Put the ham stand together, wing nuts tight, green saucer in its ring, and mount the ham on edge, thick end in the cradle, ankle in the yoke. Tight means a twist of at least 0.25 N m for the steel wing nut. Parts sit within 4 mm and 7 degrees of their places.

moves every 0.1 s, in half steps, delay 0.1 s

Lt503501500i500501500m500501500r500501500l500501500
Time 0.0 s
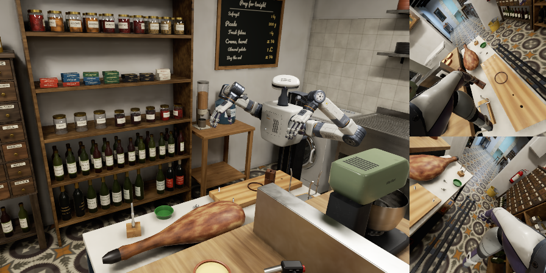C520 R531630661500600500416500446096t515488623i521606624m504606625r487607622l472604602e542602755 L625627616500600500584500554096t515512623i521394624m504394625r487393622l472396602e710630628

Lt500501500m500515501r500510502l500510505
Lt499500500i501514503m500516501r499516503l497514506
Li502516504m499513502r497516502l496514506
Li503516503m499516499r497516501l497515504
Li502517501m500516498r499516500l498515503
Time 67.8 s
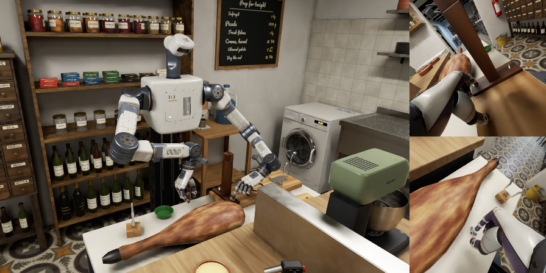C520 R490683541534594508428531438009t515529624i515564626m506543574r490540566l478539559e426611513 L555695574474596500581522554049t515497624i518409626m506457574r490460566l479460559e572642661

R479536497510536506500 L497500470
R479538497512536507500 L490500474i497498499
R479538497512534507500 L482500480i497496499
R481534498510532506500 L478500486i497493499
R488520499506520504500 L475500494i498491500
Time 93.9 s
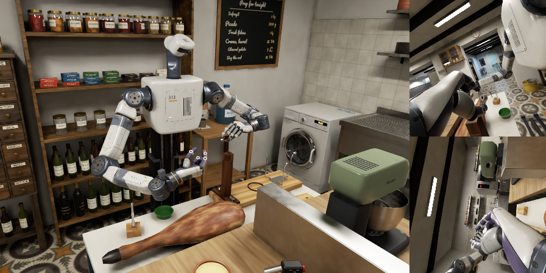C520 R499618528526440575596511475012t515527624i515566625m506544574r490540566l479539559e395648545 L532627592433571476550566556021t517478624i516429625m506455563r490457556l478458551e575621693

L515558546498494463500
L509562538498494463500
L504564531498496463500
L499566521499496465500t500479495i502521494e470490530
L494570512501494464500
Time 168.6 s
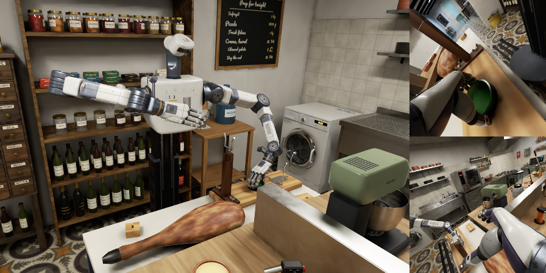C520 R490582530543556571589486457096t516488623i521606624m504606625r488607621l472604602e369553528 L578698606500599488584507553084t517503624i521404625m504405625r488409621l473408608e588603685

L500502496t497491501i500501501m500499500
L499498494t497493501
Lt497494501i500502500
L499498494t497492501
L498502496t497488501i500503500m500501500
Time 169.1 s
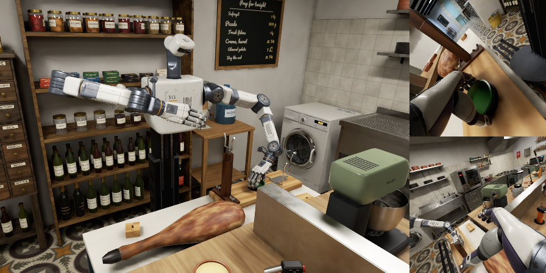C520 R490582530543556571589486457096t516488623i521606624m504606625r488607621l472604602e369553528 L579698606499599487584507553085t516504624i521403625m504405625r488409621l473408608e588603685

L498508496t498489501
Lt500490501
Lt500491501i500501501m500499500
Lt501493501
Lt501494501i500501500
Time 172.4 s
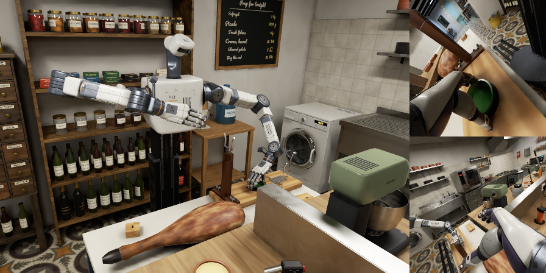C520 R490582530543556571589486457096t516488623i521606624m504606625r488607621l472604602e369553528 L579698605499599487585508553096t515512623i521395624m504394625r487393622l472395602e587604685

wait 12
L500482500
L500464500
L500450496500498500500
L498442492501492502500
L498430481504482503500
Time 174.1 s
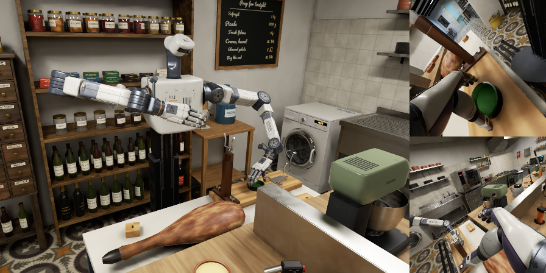C520 R490582530543556571589486457096t516488623i521606624m504606625r488607621l472604602e369553528 L579691605499599487584508553096t515512623i521395624m504394625r487393622l472395602e589598686

L495420471505474506500
L495414462505470506500
L495416462507468506500
L503414463505466506500
L508416465503466507500
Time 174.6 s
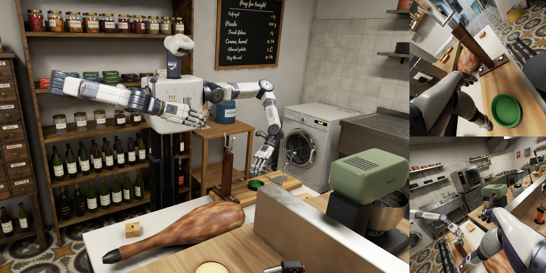C520 R490582530543556571589486457096t516488623i521606624m504606625r488607621l472604602e369553528 L578670598498600491569508572096t515512623i521395624m504394625r488393622l472395602e591579685

L516414468503466507500
L523412469501466506500
L529412473499466507500
L536412474498466505500
L542412476498466505500
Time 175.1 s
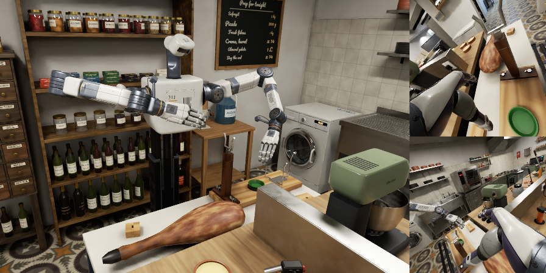C520 R490582530543556571589486457096t516488623i521606624m504606625r488607621l472604602e369553528 L582646589494599492542510590096t515512623i521395624m504394625r488393622l472395602e589561684

L544414477496466506500e480458509
L547414478495466504500e480464509
L543420480497468504500e482468509
L525450488499480503500e490484502
L509484496e496494502
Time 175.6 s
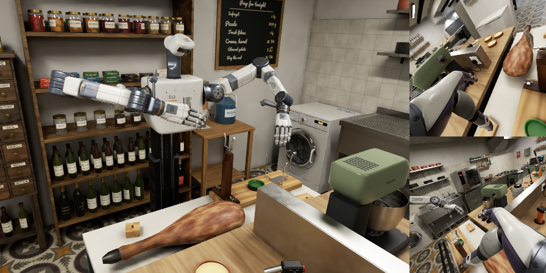C520 R490582530543556571589486457096t516488623i521606624m504606625r488607621l472604602e369553528 L594623583493599487511514599096t515512623i521395624m504394625r488393622l472395602e584549686

L502500499e500498500
hold
hold
hold
B500495496
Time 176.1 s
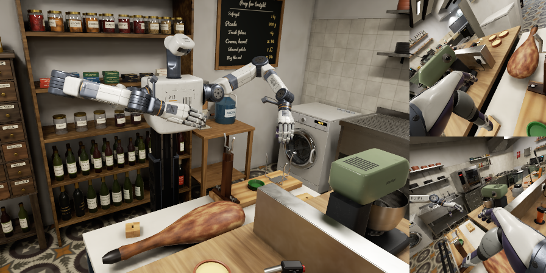C520 R490582530543556571589486457096t516488623i521606624m504606625r488607621l472604602e369552528 L595620582493599487508514599096t515512623i521395624m504394625r488393622l472395602e583548686

B501485487
B502474477
B502463467
B504454460
B507446453
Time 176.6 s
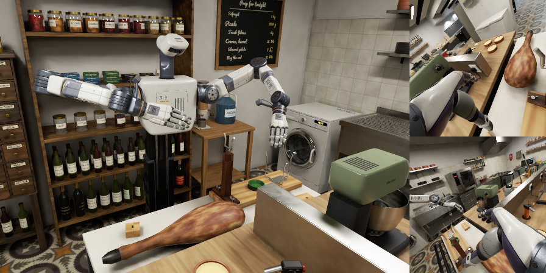C520 R471582521548556567585486450096t516488623i521606624m504606625r488607621l472604602e353552528 L580621565491599487516514598096t515512623i521395624m504394625r488393622l472395602e578548672

B509441448
B511438446
B514438445
L501500502498500501500 B517439445
L500500500 B519443448
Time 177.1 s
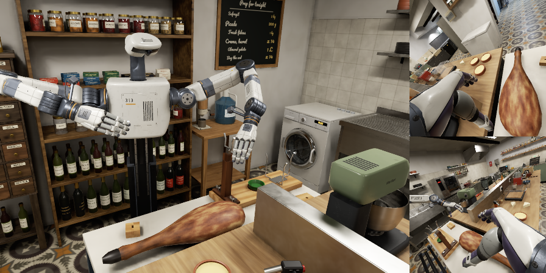C520 R419582500561556555573486433096t516488623i521606624m504606625r488607621l472604602e307553531 L535621521489599490536514592096t515512623i521395624m504394625r488393622l472395602e555548628

B519450453
B518457459
B516466467
B512475475
B507485485
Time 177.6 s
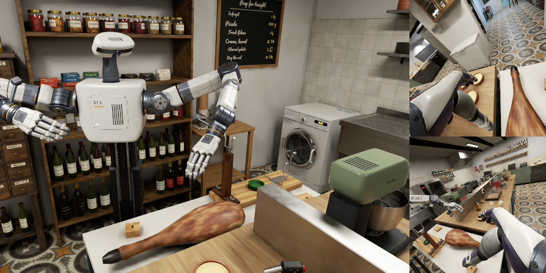C520 R379583486570556545562486423096t516488623i521606624m504606625r488607621l472604602e271553537 L496620488488599491550514586096t515512623i521395624m504394625r488393622l472395602e533548590

hold
hold
hold
hold
hold
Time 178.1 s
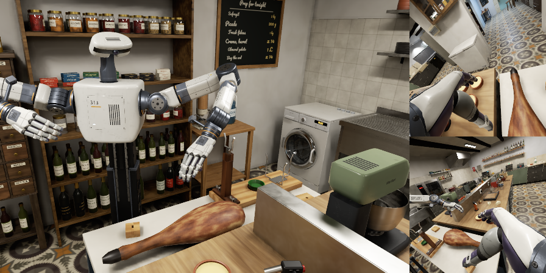C520 R377582486570556544561486422096t516488623i521606624m504606625r488607621l472604602e266553538 L494621486487599491551514585096t515512623i521395624m504394625r488393622l472395602e529548584

hold
hold
hold
hold
hold
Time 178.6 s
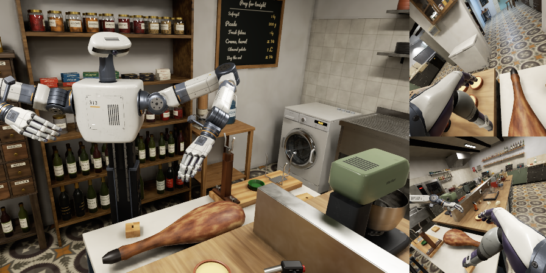C520 R376582486570556544561486422096t516488623i521606624m504606625r488607621l472604602e266552538 L493621486487599491551514585096t515512623i521395624m504394625r488393622l472395602e529548584

hold
hold
hold
hold
hold
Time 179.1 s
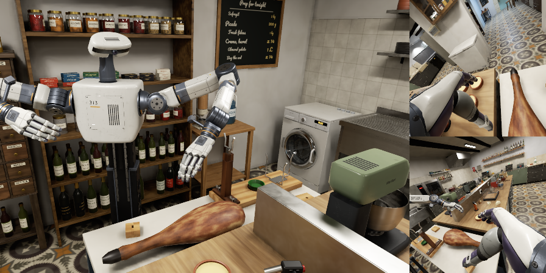C520 R375582486570556544561486422096t516488623i521606624m504606625r488607621l472604602e266552538 L493621486487599491551514585096t515512623i521395624m504394625r488393622l472395602e529548584

hold
hold
hold
hold
hold
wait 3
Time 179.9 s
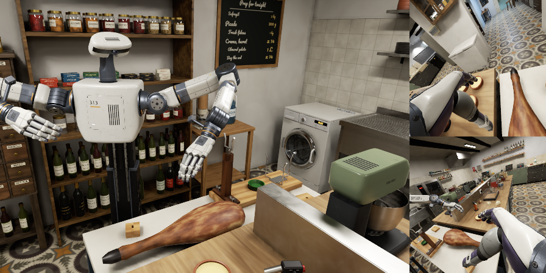C520 R376582486570556544561486422096t516488623i521606624m504606625r488607621l472604602e266552538 L493621486487599491551514585096t515512623i521395624m504394625r488393622l472395602e529548584

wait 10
Le504512505
Le511528508
Le513538509
Le512536512
L500498500502504504500e515552508
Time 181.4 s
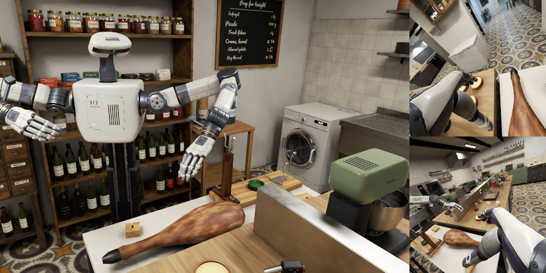C520 R376582486570556544561486422096t516488623i521606624m504606625r488607621l472604602e266552538 L493621486487599491551514585096t515512623i521395624m504394625r488393622l472395602e531553586

L501490497505516511500e518572491
R500500500 L503484492508528516500
L504482489509532518500
L503484492509530518500
L503484492509530518500
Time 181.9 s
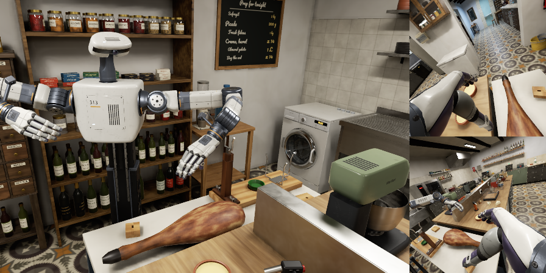C520 R376582486570556544561486422096t516488623i521606624m504606625r488607621l472604602e266552538 L493617485472596502567518572096t515512623i521395624m504394625r488393622l472395602e535579580

L503482492509530518500
L503484492509530520500
L500484491509532520500
L498486490510532517500
L495486489510530517500
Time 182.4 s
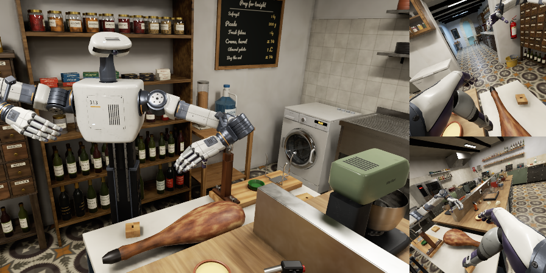C520 R376582486570556544561486422096t516488623i521606624m504606625r488607621l472604602e266552538 L493612483459590517580526554096t515512623i521395624m504394625r488393622l472395602e532600565

L493490490511530519500
L484498490514528520500
L472512487517524518500
L456530486520516515500
L440552486521500508500
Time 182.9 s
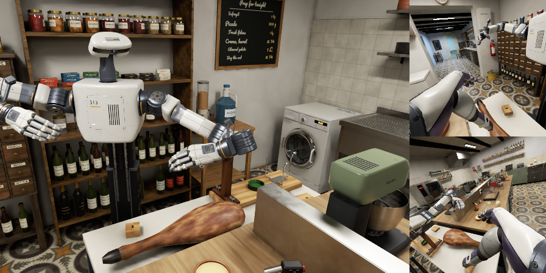C520 R376582486570556544561486422096t516488623i521606624m504606625r488607621l472604602e266552538 L486613481451576541586535537096t515512623i521395624m504394625r488393622l472395602e521609543

L431570490522484499500
L427578495521474492500
L429578496517470490500
L431576495516470488500
L431576495516470488500
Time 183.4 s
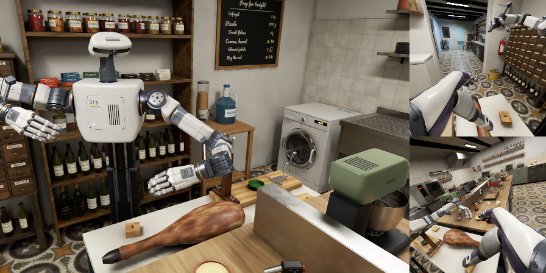C520 R376582486570556544561486422096t516488623i521606624m504606625r488607621l472604602e266552538 L469631479446571545578523558096t515512623i521395624m504394625r488393622l472395602e520617548

L433576494516468488500
L440572495514466487500
L447566496509466487500
L459558497507466486500
L468550497503466483500
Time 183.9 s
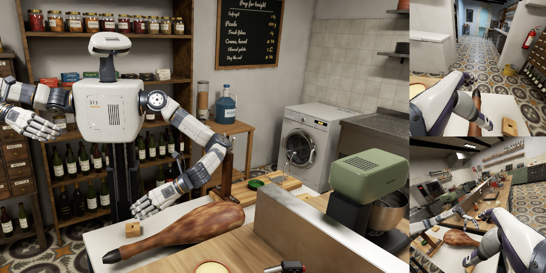C520 R376582486570556544561486422096t516488623i521606624m504606625r488607621l472604602e266552538 L452650477442572538560506580096t515512623i521395624m504394625r488393622l472395602e520623554

L476546496502466481500
L480542496500466482500
L483538497500466482500
L487534500499468483500
L488532499498468481500
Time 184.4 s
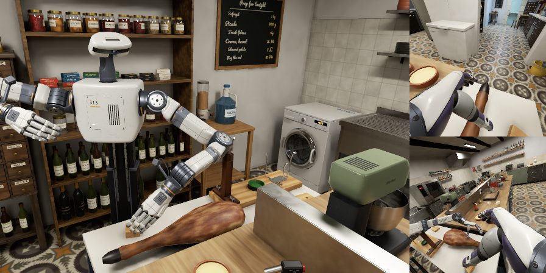C520 R376582486570556544561486422096t516488623i521606624m504606625r488607621l472604602e266552538 L447663476446581522532496595096t515512623i521395624m504394625r488393622l472395602e522622559

L490532498498468481500
L492530497496468482500
L495530498495468480500
L494528496497470479500
L496528495497468479500
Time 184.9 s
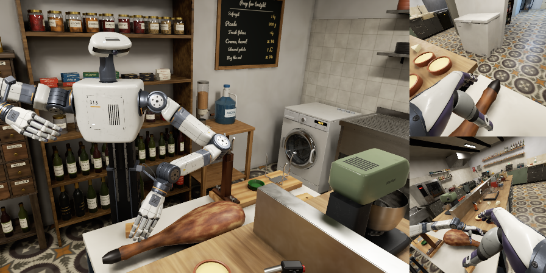C520 R376582486570556544561486422096t516488623i521606624m504606625r488607621l472604602e266552538 L445672475459591503499496600096t515512623i521395624m504394625r488393622l472395602e518628561

L496530495495468480500
L494530496495468480500
L494530496497468479500
L494528496497468479500
L495524498499474483500
